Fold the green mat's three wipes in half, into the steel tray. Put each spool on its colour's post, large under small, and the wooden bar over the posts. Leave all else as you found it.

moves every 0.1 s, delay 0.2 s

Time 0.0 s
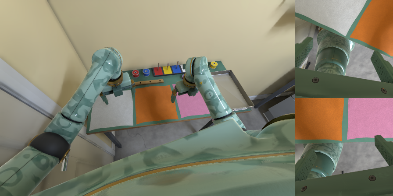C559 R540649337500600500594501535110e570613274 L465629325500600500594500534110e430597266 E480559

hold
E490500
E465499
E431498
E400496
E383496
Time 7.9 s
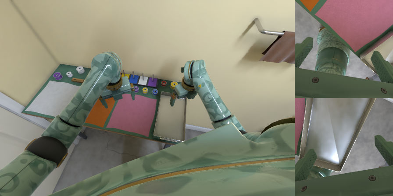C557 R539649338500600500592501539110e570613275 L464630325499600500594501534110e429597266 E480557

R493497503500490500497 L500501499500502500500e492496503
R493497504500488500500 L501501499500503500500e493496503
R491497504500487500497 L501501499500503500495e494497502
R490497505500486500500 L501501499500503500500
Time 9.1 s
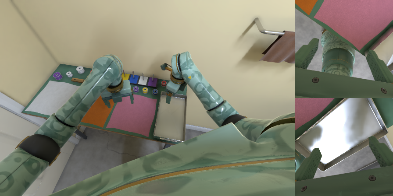C557 R526645344500600500552500586090e568608289 L465632323499600500598501520091e424595267 E480557

R488496506500482500496e490497509 L501501498500504500496
R487496505500483500500e491497508 L501501498500504500500
R487496506500482500497e490497509 L501502498500504500497
R487496506500482500500e489498508 L501502499500504500500
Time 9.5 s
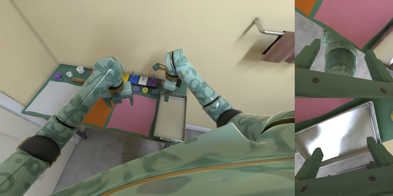C557 R520644346500600500528500596083e565607293 L465633322499600500599501515084e425596266 E480557

R487496506500483500497e488498507 L501502499500504500497
R487495506500483501500e490497507 L501501498500504500500
R487495505500482501496e490496507 L501501498500503499497
R487496505501482500500 L501502498500503500500
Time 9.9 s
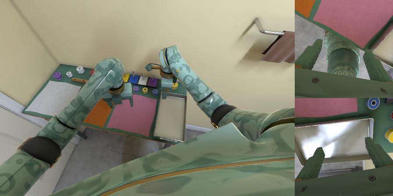C558 R515642349500600500505500600077e561606295 L466633322499600500600501509078e425596266 E480557

R487496506501483500497 L501502498500504500497
R487496506500483500500e488497507 L502502498500504500500
R488496506500483500496e485498505 L501502498500504500496
R487496506500482500500 L501502498500504500500
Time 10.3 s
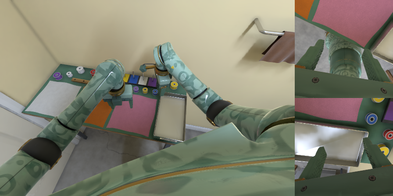C557 R510641351500600500479500598070e557604299 L466634322500600500600500504072e425597265 E480557

R486496505500482500500 L501501498501504500497
R485497505500483500500e485497505 L501501498501504500500
R484498505500483500494e482498502 L501502498500504500497
R483498505501482500500e483497503 L501502498500504500500
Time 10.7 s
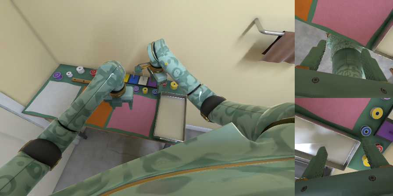C558 R503639354500600500452500588066e550602302 L467635321500600500600500498065e425598264 E480557

R482498505501482500500e483495504 L501502498500504500497
R482499505500483501500e481496503 L501502498500504500500
R482499505500483501494e479496502 L501502498500503500496
R481499505500482500500e479495501 L501502498500504500500
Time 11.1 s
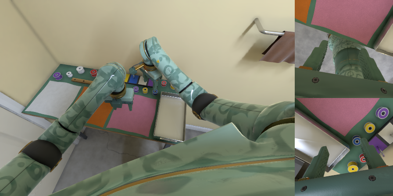C557 R496639356500600500431500572060e543601304 L467636320500600500600500492059e425598264 E480557

R481498505501482500500e479494502 L501501498500504500497
R483498505501483500500e482493502 L501501498500504500500
R484498504500484500496e484493503 L501501498500503499500
R485499504500486500500e485493503 L501502499500503500500
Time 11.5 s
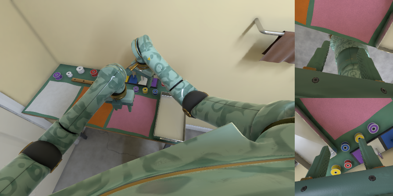C558 R489639358500600500416500554054e536599304 L468637320500600500599500487052e425598264 E480557

R486499504500487500500e485494501 L500502499500503500496
R488499504501488500500e485495499 L500501499500503500500
R489499503501489501497e485495498
R491499502500491501500e489495499 L501500499500502500500
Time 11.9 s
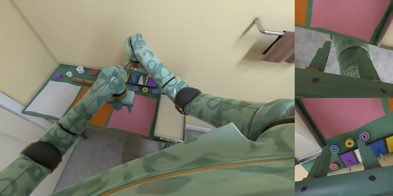C558 R483638360500600499407500536050e529595306 L468638319500600500598500482048e425599263 E480557

R493499501500493500500 L501500499
R494499501500495500500 L501501499500501500500
R495499501500496500500 L500500499500501500497
hold
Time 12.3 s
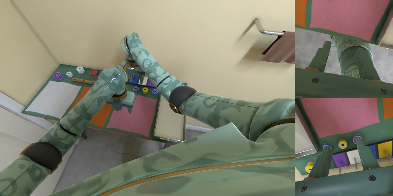C558 R479638361500600500403500524047e524594305 L468638319500600500598500480048e425599263 E480557

R499499500501499500500
R500499500
R501500500500500500500
hold
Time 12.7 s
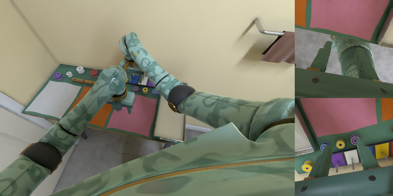C557 R478638362500600500402500521047e523593306 L468638319500600500598500479045e425599263 E480557

hold
R500499499
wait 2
R500500500 L501500500
R500504500e500504500 L501504500e495501503
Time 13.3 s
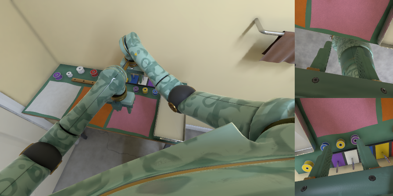C557 R478638362500600500402500521047e523593306 L468638319500600500598500479045e425599263 E480557

R500510500e500512501 L500510500e489504507
R500518499e501520501 L499518499e486509509
R500524500e500524501 L500523500e486512509
R500529500e499526499 L500528500e487514508
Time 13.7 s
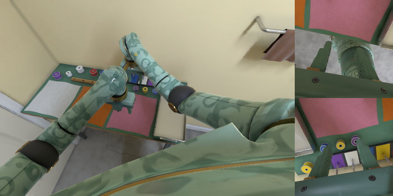C557 R479638361500600500402500521047e524593305 L468639318500600500598500479045e422597264 E480557

R500526500e500525500 L500526500e489514508
R500522499e501524501 L500522499e491514507
R500520499e501523502 L500520499e492514507
R500520499e501523502 L500520499e492515507
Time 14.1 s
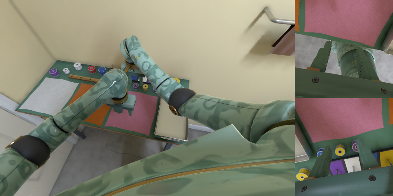C558 R479640360500600500402500521047e524593304 L469640317500600500598500479045e419593265 E480557

R500520500e501523502 L500520500e492514508
R500519500e501523503 L500519500e493514508
R500519500e501523503 L500519500e492513509
R500519500e501524503 L500519499e492512509
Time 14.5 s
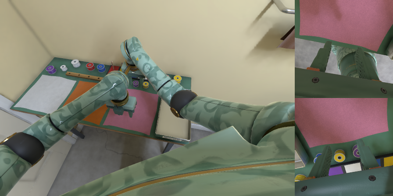C558 R480640357500600500402500521047e526596302 L470640315500600500598500479045e416591267 E480557

R500519500e501524503 L500519500e491511511
R500516499e503524504 L500516500e490508513
R500509499e504519505 L500510500e490502513
Le493496509
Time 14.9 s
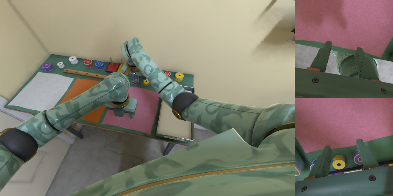C557 R481640355500600500402500521047e527596301 L470640313500600500598500479045e414587268 E480557

hold
L501499499
hold
hold
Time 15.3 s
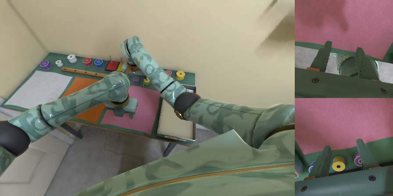C557 R481637354500600500402500521047e528597302 L471638312500600500598500479045e411583271 E480557

R500506500 L500505500
R501511500 L500510499
R501515499 L500515499
R500518500 L500518500
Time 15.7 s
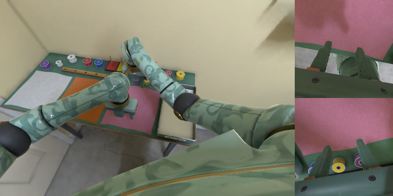C558 R481639354500600500402500521047e528597301 L471639312500600500598500479045e411583271 E480557

R500520500 L500519500
R500520499 L500519500
R501517499 L500517499
R500512500 L501513500
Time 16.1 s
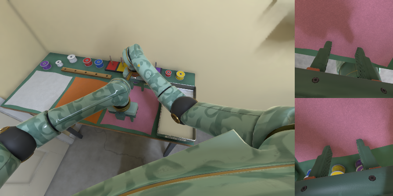C558 R481647355500600499402500521047e526598299 L471647312500600500598500479045e413587269 E480557

R501507500 L501507500
hold
hold
R500499500
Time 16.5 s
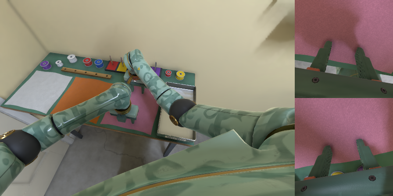C558 R481652354500600500402500521047e524599297 L471651312500600500598500479045e415589267 E480557

hold
R500501500 L500501499
R500502499 L500502499
R500503499 L500503500
R500503500 L500502500
R500503500 L500502500
